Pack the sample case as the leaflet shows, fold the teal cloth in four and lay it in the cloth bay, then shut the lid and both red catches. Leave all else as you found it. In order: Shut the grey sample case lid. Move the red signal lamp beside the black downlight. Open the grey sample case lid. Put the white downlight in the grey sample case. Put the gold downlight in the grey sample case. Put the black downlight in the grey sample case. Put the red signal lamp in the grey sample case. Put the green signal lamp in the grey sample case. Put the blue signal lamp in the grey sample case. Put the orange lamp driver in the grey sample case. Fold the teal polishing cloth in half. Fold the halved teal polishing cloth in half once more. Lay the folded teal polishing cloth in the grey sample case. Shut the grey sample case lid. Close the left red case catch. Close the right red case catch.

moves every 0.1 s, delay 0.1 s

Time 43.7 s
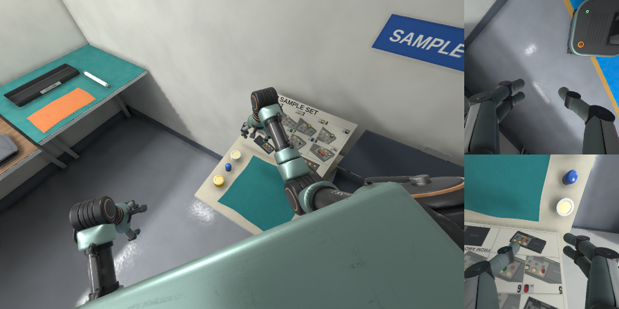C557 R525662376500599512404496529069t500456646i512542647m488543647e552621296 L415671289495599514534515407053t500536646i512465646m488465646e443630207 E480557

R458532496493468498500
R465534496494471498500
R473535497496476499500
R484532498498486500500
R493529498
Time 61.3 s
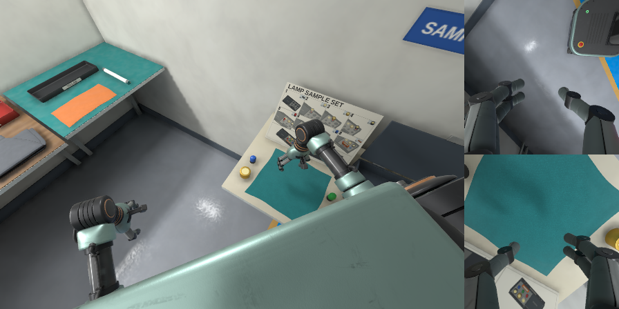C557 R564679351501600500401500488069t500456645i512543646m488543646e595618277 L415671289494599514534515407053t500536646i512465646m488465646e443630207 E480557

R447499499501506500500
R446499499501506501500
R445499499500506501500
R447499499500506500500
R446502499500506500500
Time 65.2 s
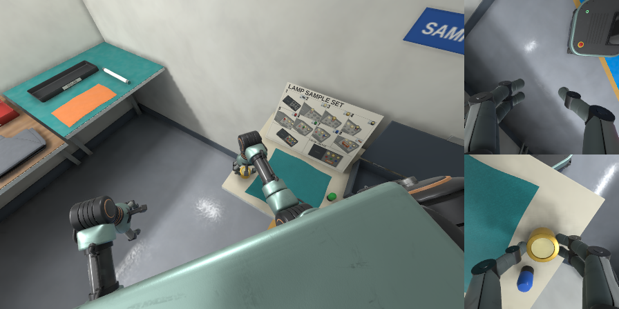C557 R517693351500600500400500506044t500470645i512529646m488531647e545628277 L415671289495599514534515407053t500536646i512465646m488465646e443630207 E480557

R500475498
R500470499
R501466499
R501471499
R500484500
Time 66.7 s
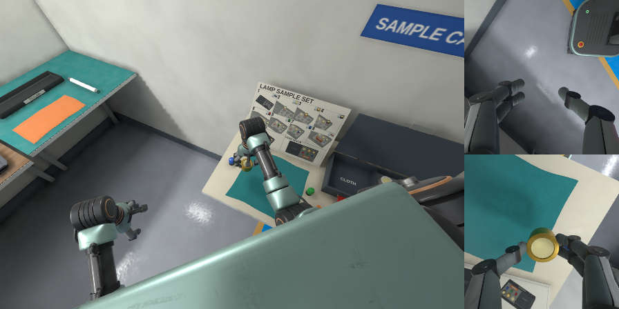C557 R519675352501600500400501506044t500469645i512529646m488531647e547627277 L416671289495599514534515407053t500536646i512465646m488465646e446630208 E480557

B493443434
B494448439
B495457449
B497470464
B498483480
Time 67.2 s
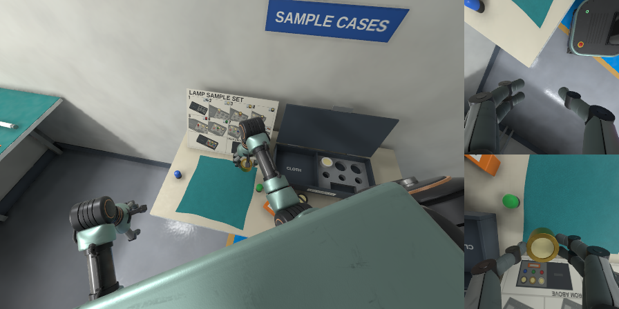C557 R517675351500600500400500506044t500469645i512529646m488531647e543627276 L414670289494599514534515407053t500536646i512465646m488465646e442630207 E480557

hold
hold
hold
hold
hold
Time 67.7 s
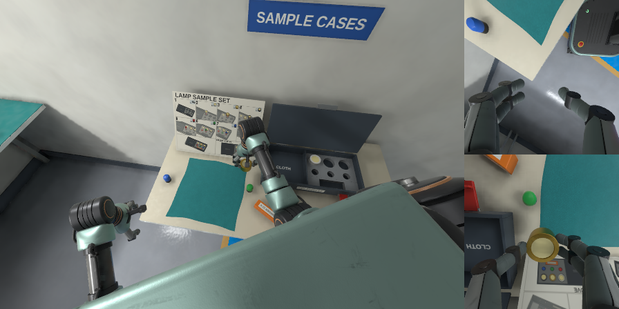C557 R517675351500600500400500506044t500469645i512529646m488531647e545627277 L415671289495599514534515407053t500536646i512465646m488465646e444630208 E480557

hold
hold
hold
hold
hold
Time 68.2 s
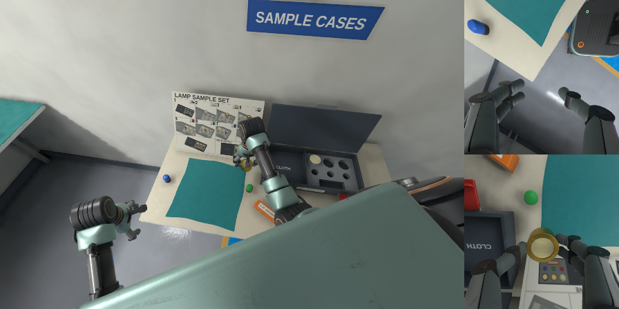C557 R517675351500600500400500506044t500469645i512529646m488531647e544627277 L415671289495599514534515407053t500536646i512465646m488465646e443630207 E480557

R512499501500499500500
R525499502500497500500
R537499503500496500500
R543499504500495500500
R549499504500495500500
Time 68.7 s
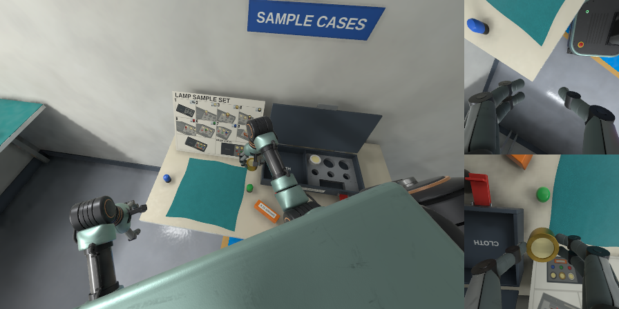C557 R526675352500600500400500503044t500469645i512529646m488531647e553628278 L415671289495599514534515407053t500536646i512465646m488465646e443630207 E480557

R551499505500495501500
R551499505500494500500
R551499505500494500500
R552499505500495500500
R551498505500495500500
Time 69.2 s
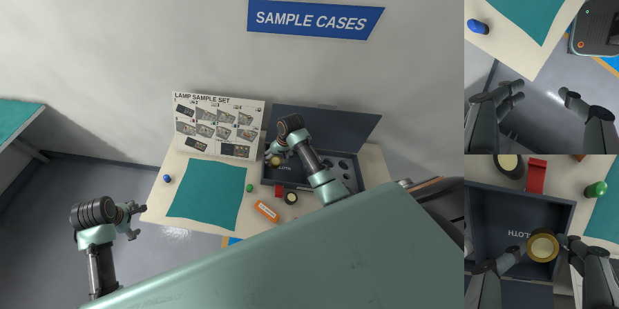C557 R553675356500600500400500492044t500469645i512529646m488531647e580623281 L415671289495599514534515407053t500536646i512465646m488465646e443630207 E480557

R550498505500494500500
R551499505500494500500
R552499505500494500500
R550499504500495500500
R550498504501495499500
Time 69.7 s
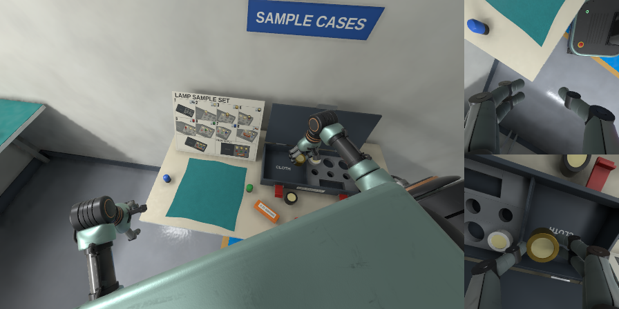C557 R580675359500600500402500482044t500469645i512529646m488531647e603610283 L415671289495599514534515407053t500536646i512465646m488465646e443630207 E480557

R551498505501494499500
R551498505500494500500
R550499505500494500500
R547504504500495499500
R540510503501495499500
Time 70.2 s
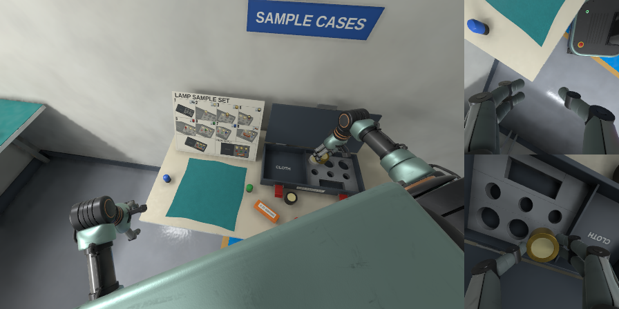C557 R608675362500600500404500471044t500469645i512529646m488531647e614598285 L415671289495599514534515407053t500536646i512465646m488465646e443630207 E480557

R525516502
R511518500
R502513499
R500505499
R499500499500500500500
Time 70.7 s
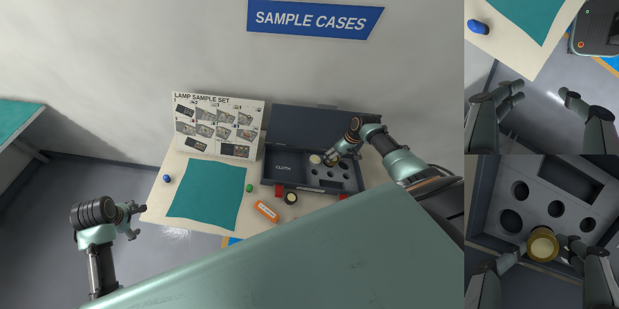C557 R620683363500600500406500467044t500469645i512529646m488531647e611599288 L414671289495599514534515407053t500536646i512465646m488465646e443630207 E480557

hold
hold
hold
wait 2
R498497498
hold
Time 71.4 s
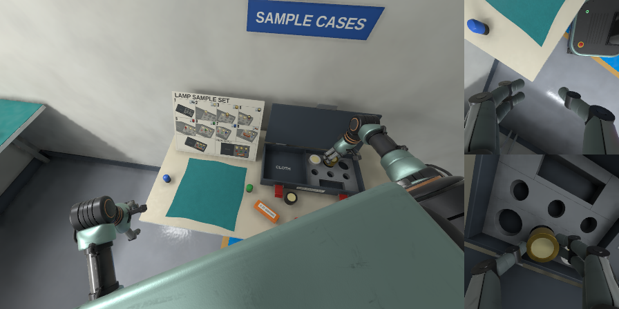C557 R620684364500600500406500467044t500469645i512529646m488531647e611600288 L415671289495599514534515407053t500536646i512465646m488465646e443630207 E480557

hold
hold
R501502499
R501506499
R500508499
R500509499
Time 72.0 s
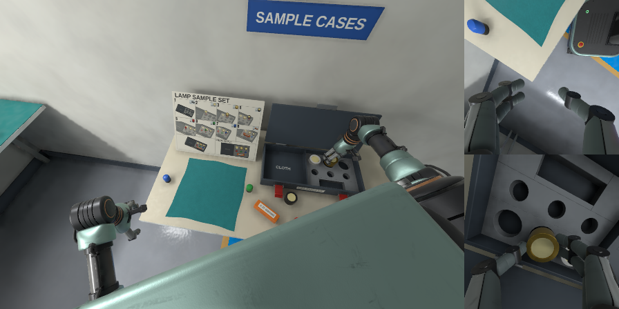C557 R620685363500600500406500467044t500469645i512529646m488531647e610600289 L415671289495599514534515407053t500536646i512465646m488465646e443630207 E480557

R500509498
R499508498
R499505499
hold
hold
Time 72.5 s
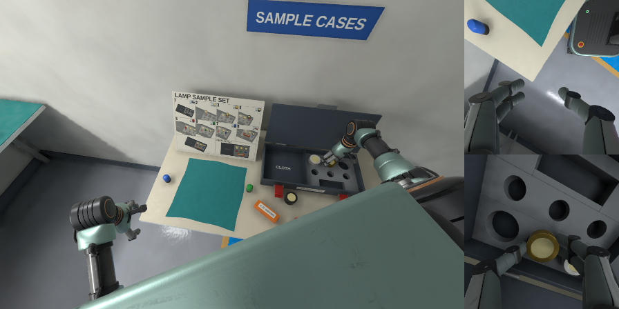C557 R620690363500600500406500467044t500469645i512529646m488531647e607603290 L415671289495599514534515407053t500536646i512465646m488465646e443630207 E480557

R500498499
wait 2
Rt500511497i500492498m500490498
Rt500504499i500497499m500496499
Rt500499500i500501500m500501500
Rt500498500i500502500m500502500
Rt500497500i500503500m500503500
Rt500497500i500504500m500504500
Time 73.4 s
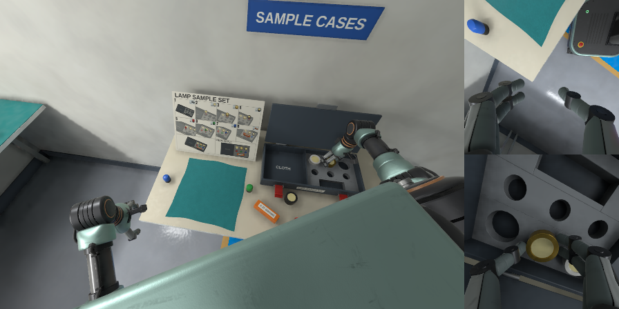C557 R620690363500600500406500467048t500467645i512531646m488533647e607603290 L415671289495599514534515407053t500536646i512465646m488465646e443630207 E480557

hold
Rt500498500i500503500m500501500
R499498499
R499492499t500499500
R499484498
R493475493500499500500
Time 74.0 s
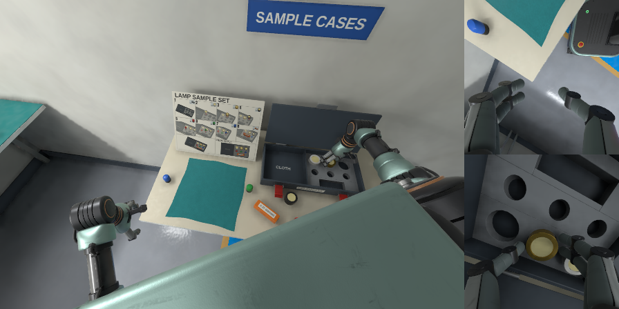C557 R620689363500600500406500467054t500464645i512535646m488536647e607602290 L415671289495599514534515407053t500536646i512465646m488465646e443630207 E480557

R484470486500498500500
R472479476500495500500
R461492467500494500500
R455500464499493501500
R456501465499493501500
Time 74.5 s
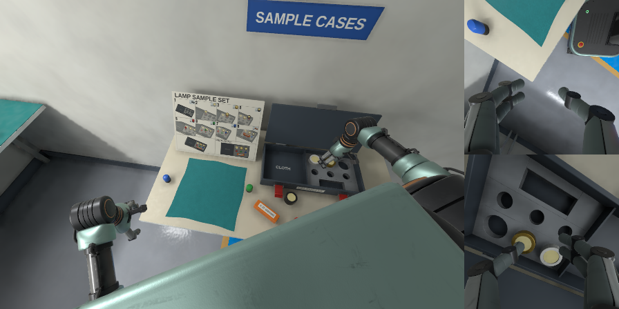C557 R609679355501600501408501462054t500464645i512535646m488536647e619594280 L414671289495599514534515407053t500536646i512465646m488465646e443630207 E480557

R457501466500493501500
R456501465500493500500
R458501465500494500500
R458501465500494501500
R457502465499493501500
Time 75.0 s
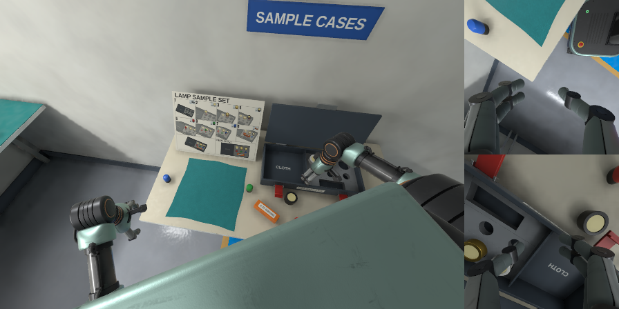C557 R586680336501600500413501450054t500464645i512535646m488536647e620596269 L415671289494599514534515407053t500536646i512465646m488465646e443630207 E480557

R458503466499493500500
R466510473500495500500
R475516480500496500500
R487513489
R495506496
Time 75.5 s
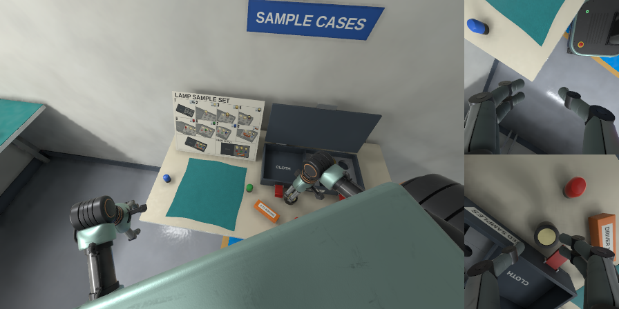C557 R567685321500600500419500441054t500464645i512535646m488536647e607611254 L415671290495599514534515407053t500536646i512465646m488465646e443630208 E480557

hold
hold
hold
hold
R501506498t500495500i500505500m500504500
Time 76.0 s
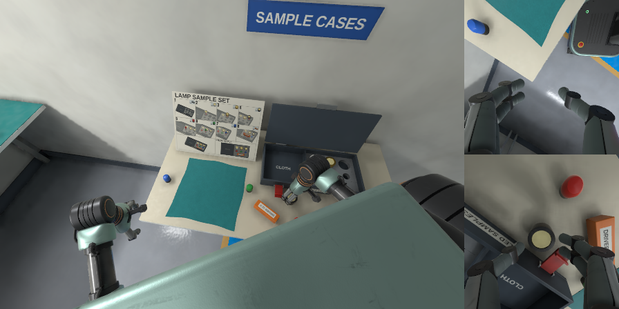C557 R566687320500600500419500441054t500464645i512535646m488536647e605613253 L415671290495599514534515407053t500536646i512465646m488465646e443630208 E480557

R502514497t500492500i500508500m500507500
R502515497m500507500
R500511499
R500506499501500500500
hold
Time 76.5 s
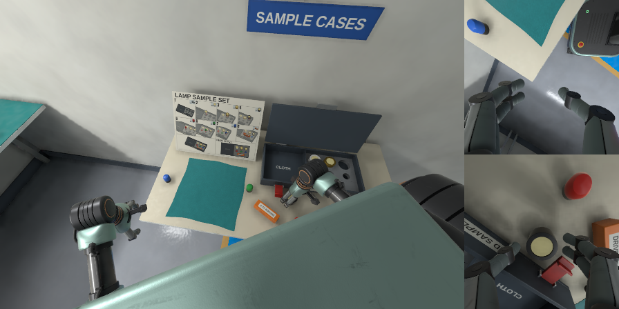C557 R566692320500600500419500441068t500457645i512542646m488542647e602615251 L415671290495599514534515407053t500536646i512465646m488465646e443630208 E480557

hold
hold
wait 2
R500500500
hold
hold
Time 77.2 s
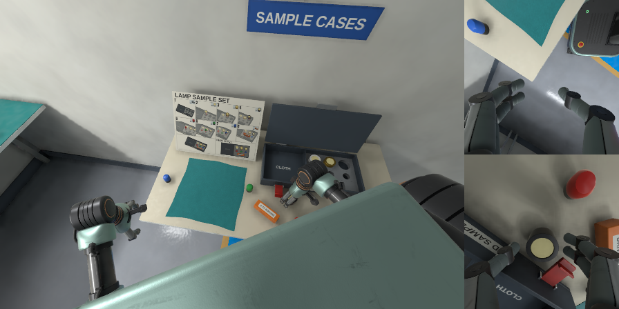C557 R567693320500600500419500441069t500456645i512543646m488542647e602615251 L415671290495599514534515407053t500536646i512465646m488465646e443630208 E480557

hold
Rt500509500i500491500m500492500
Rt500512500i500488500m500488500
Rt500512500i500488500m500488500
Rt500501500i500499500m500499500
Rt500505499i500496499m500496499
Rt500511498i500492499m500492499
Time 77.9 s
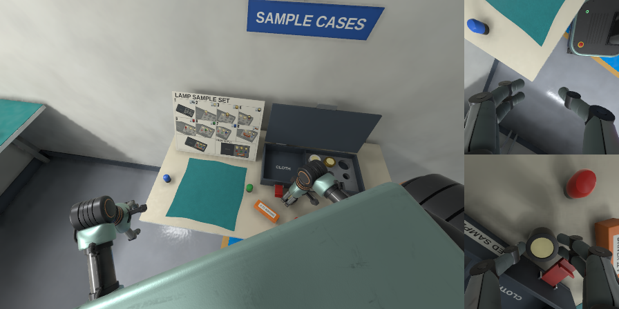C557 R567693320500600500419500441050t500466645i512533647m488533647e602615251 L415671290495599514534515407053t500536646i512465646m488465646e443630208 E480557

Rt500517496i500487497m500487497
Ri500489498m500488498
R500493499t500515496i500489498m500487497
R500483499
R502472500
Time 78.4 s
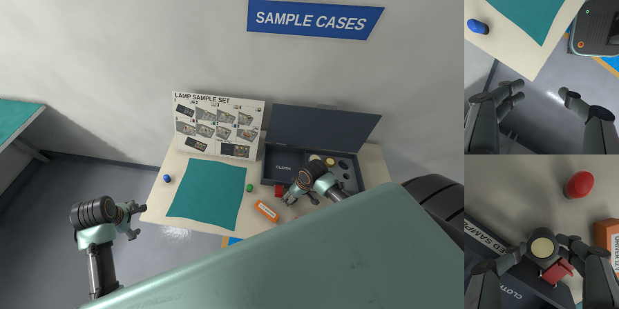C557 R567691320500600500419500441044t500470645i512529646m488531646e602615251 L415671290495599514534515407053t500536646i512465646m488465646e443630208 E480557

R506463502
R516464508
R530474516
R540485522
R546493526
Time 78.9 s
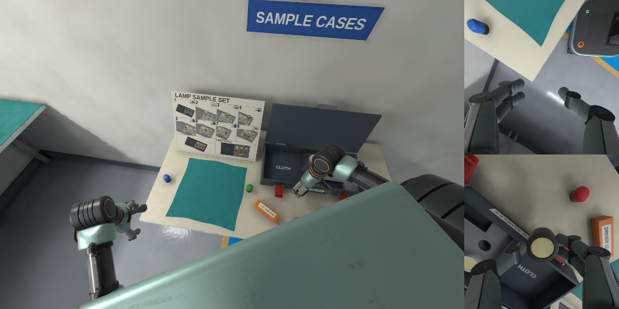C557 R576676325500600501419501441044t500470645i512529646m488531646e620598262 L415671290495599514534515407053t500536646i512465646m488465646e443630208 E480557

R546497527
R547498527
R546498526
R547498526500500500500
R546499525
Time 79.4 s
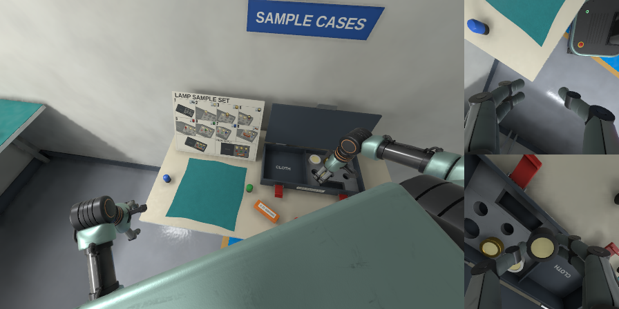C557 R601675340500600500419500441044t500470645i512529646m488531646e629575277 L415671289495599514534515407053t500536646i512465646m488465646e443630207 E480557

R547499526
R546499526
R545498525
R544501524
R541506522
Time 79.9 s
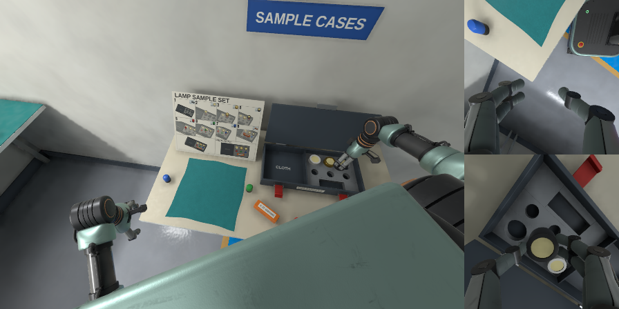C557 R626675354499600500419499441044t500470645i512529646m488531646e625583281 L414671289495599514534515407053t500536646i512465646m488465646e442630207 E480557

R531514517
R516520509
R505518502
R501509499
hold
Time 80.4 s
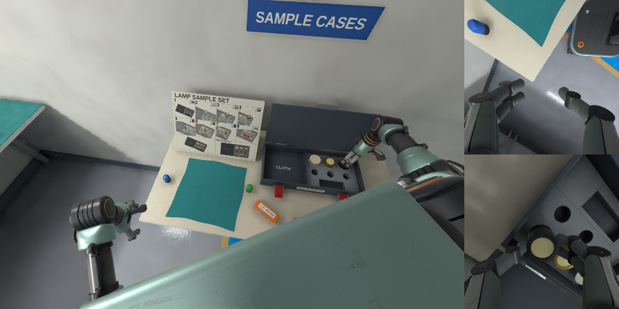C557 R637683360499600500419499441044t500470645i512529646m488531646e613595290 L414671289495599514534515407053t500536646i512465646m488465646e443630207 E480557

hold
hold
hold
R501501500
R502503500
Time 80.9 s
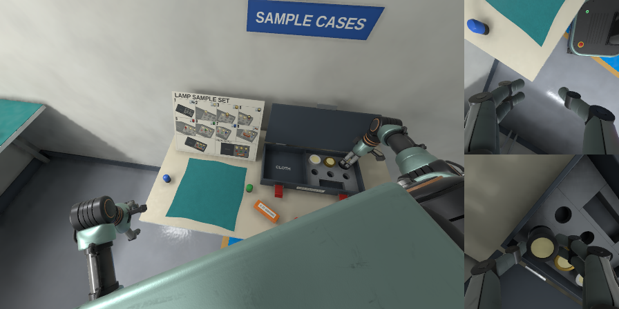C557 R637683361500600500419500441044t500470645i512529646m488531646e613595291 L414671289494599514534515407053t500536646i512465646m488465646e443630207 E480557

R501503500
R499503499
R499505499
R500508499
R499508499
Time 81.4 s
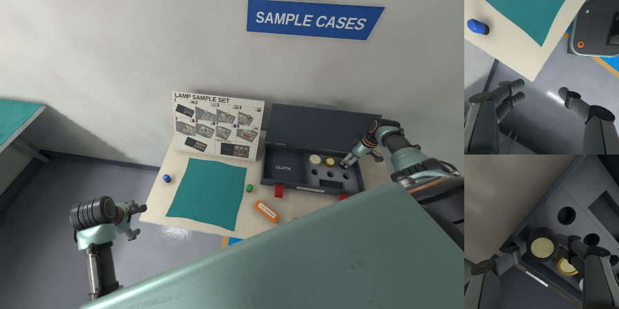C557 R638687361500600500419500441044t500470645i512529646m488531646e611597293 L414671289495599514534515407053t500536646i512465646m488465646e443630207 E480557

R499508498
R499505499
hold
hold
hold
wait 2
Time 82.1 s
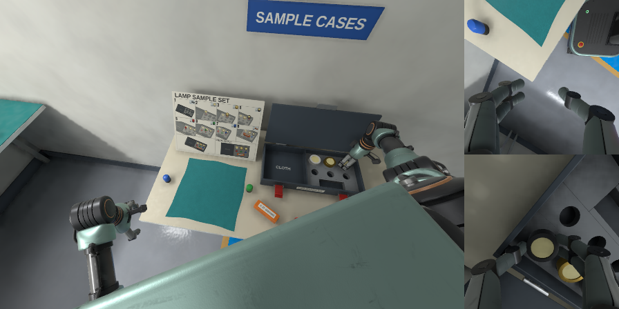C557 R638690361500600500419500441044t500470645i512529646m488531646e608598295 L414671289495599514534515407053t500536646i512465646m488465646e443630207 E480557

hold
R499498498
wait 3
Rt500508498i500494499m500493499
Rt500501500i500499500m500499500
Rt500498500i500502500m500502500
Rt500497500i500503500m500503500
